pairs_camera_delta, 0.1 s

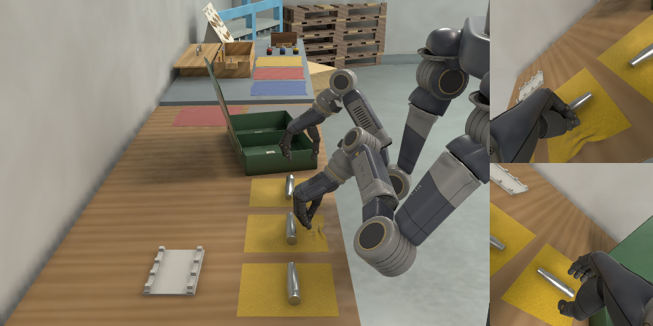R 158 -19 1573, 4 92 38, -100 1 7, 50, tips 15 14 124, 21 79 126, 4 79 125, -12 80 122, -28 81 109. L 158 142 1392, 1 92 38, 100 1 -6, 0, tips 13 -49 123, 22 -47 125, 3 -47 126, -13 -47 122, -28 -49 109. Base. Camera 1542, -4 -92 -38

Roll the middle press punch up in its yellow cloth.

R: position x=+0 y=+0 z=+0 rotation rx=+0.0 ry=+0.0 rz=+0.0 grip=+1 thumb thumb_x=+0 thumb_y=+0 thumb_z=+0 index index_x=+0 index_y=+0 index_z=+0 middle middle_x=+0 middle_y=+0 middle_z=+0 ring ring_x=+0 ring_y=+0 ring_z=+0 little little_x=+1 little_y=+0 little_z=+0 | L: position x=-3 y=-5 z=-2 thumb thumb_x=+2 thumb_y=+6 thumb_z=+1 index index_x=-1 index_y=-3 index_z=+1 middle middle_x=+1 middle_y=-3 middle_z=+0 ring ring_x=+0 ring_y=-4 ring_z=+0 little little_x=+0 little_y=-4 little_z=+0 | base forward=+0 left=+0 turn_left=+0.0
